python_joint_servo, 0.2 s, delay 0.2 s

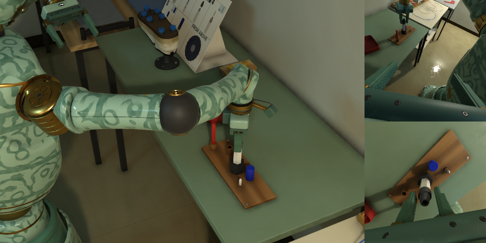R joints -53 116 50 87 128 -87 -86, 515 -454 117, 0 0 -100, -77 -64 0, 36. L joints 78 48 -43 134 -92 78 -29, 353 51 325, -6 -83 -55, -100 4 5, 110. Torso joints 254. Camera -307 -1134 1027, 53 58 -62, 73 -69 -3
right.servo_j([-0.931, 2.028, 0.865, 1.523, 2.230, -1.521, -1.507])
right.gripper.move(0.036)
left.servo_j([1.365, 0.838, -0.743, 2.340, -1.599, 1.364, -0.513])
left.gripper.move(0.110)
torso.move(0.254)

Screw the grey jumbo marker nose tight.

right.servo_j([-0.927, 2.028, 0.862, 1.530, 2.223, -1.517, -2.394])
